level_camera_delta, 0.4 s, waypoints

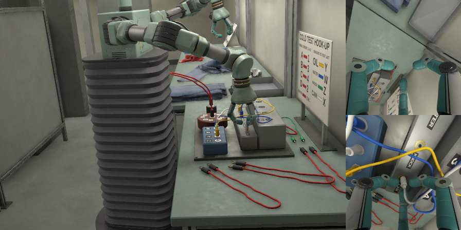R 246 464 1321, 7 100 -1, 98 -8 -17, 24, tips 0 -19 133, 18 11 133, -16 9 133. L 275 190 1990, 26 97 -1, 52 -13 84, 44, tips 0 30 133, 26 -15 132, -26 -15 133. Base. Camera 561, -2 29 96, 100 8 0

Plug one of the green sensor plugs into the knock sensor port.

R488329512497486498499t500500500i498498500m500500500 L500500500t500501500i500500500m500500500 B500500500
